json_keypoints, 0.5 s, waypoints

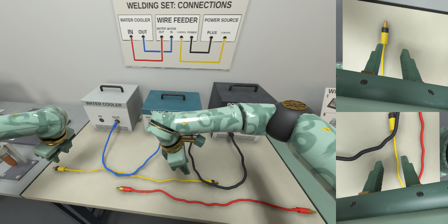R 428 -64 98, -1 -38 -92, -100 0 1, 34. L 477 424 93, 10 37 -92, 98 -21 3, 34. Base. Camera 170 1 527, 81 0 -59, 0 -100 0
{"right": {"points": [429.8, -18.1, 209.1, 454.9, -63.9, 97.7, 401.2, -63.7, 98.4]}, "left": {"points": [464.0, 379.8, 204.0, 502.7, 417.9, 93.7, 450.3, 429.4, 92.3]}, "base": [0.0, 0.0, 0.000]}

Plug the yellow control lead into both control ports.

{"right": {"points": [427.6, -10.3, 188.1, 448.9, -58.7, 77.1, 395.5, -52.9, 77.3]}, "left": {"points": [465.5, 394.9, 181.1, 497.6, 437.2, 70.1, 444.3, 443.1, 69.9]}, "base": [-0.1, 0.0, 0.000]}
